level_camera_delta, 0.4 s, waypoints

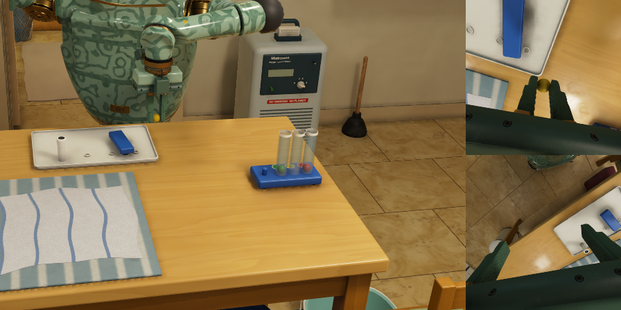R -456 634 1904, 0 100 0, 99 0 -14, 110. L -131 826 1716, -1 100 -1, 93 2 37, 19. Base. Camera 938, 3 47 88, 100 -7 0

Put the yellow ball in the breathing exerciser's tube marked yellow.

R500500500500500500500 L642472465500500499497 B500500500
